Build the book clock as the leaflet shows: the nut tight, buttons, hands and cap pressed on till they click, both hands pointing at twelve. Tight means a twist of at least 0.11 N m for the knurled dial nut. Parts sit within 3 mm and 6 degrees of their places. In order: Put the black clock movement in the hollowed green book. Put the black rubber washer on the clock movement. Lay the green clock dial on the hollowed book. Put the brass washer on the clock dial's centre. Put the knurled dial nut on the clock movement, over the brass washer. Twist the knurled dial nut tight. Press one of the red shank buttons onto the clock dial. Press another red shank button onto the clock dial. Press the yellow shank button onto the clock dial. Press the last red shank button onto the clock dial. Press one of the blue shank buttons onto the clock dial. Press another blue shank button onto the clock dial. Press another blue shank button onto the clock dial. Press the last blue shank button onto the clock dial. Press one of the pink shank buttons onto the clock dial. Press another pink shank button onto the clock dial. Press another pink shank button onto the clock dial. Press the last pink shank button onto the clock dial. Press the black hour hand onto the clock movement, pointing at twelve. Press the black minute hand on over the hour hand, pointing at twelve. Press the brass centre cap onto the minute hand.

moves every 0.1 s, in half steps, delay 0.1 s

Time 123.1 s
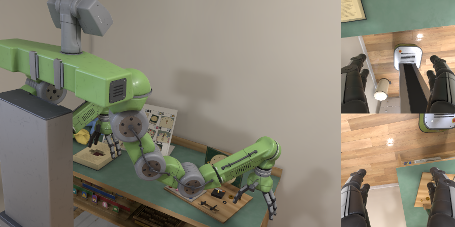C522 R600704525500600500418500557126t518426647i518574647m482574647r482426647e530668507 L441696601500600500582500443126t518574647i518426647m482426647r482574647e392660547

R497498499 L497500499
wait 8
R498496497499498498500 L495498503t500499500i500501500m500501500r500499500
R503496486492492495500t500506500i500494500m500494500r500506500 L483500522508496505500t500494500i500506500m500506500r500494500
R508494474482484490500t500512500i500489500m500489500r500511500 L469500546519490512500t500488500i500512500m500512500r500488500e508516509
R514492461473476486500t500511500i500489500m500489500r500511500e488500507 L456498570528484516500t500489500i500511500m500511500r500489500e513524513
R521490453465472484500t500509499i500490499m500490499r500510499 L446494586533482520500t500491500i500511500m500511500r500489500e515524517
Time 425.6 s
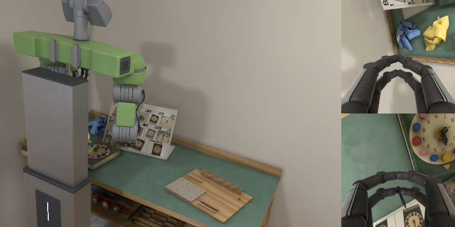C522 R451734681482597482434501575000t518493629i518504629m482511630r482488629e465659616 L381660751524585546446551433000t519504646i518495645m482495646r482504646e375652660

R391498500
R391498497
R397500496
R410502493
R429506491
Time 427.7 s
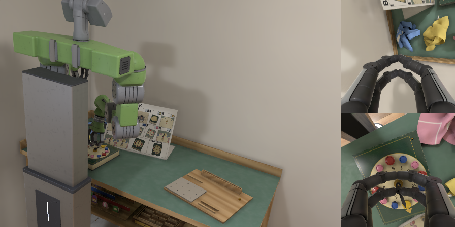C522 R411737681480597483437501578000t518493629i518504629m482511630r482488629e450659621 L381660751524585546446551433000t519504646i518495645m482495646r482504646e375652660

R501508497
R501506497
hold
hold
hold
R501508497
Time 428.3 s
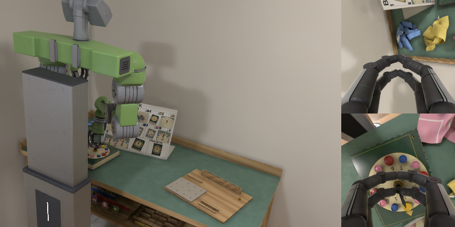C522 R411739681480597483437501578000t518493629i518504629m482511630r482488629e450659621 L381660751524585546446551433000t519504646i518495645m482495646r482504646e375652660

R501516497
R501520497
R501516497
R501510497r500516491
R501510497
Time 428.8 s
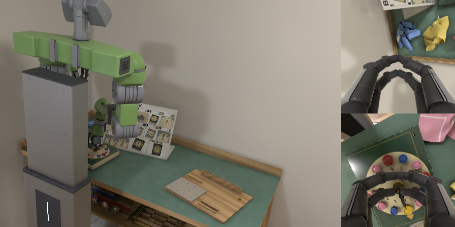C522 R411742681480597484437500578000t518493629i518504629m482511629r482488629e450661621 L381660751524585547446551433000t519504646i518495645m482495646r482504646e375652660

hold
Re506544490
Re506544490
Rm500485491
hold
R502504496t500504496i500492493m500491495r500511495
R502502496t500494501i500506499m500502500r500501500
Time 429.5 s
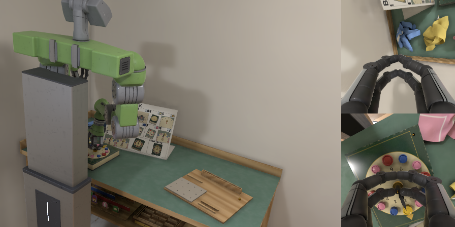C522 R411742681481597484438500578000t518493629i518504629m482511629r482487629e450661622 L381660751524585546446551433000t519504646i518495645m482495646r482504646e375652660

R502500496t500487502i500516502m500509502r500493502
R501498497t500487502i500517502m500511502r500491502
R501494497r500491502
R502488496m500504501r500496501
R508472493m500501500r500499500
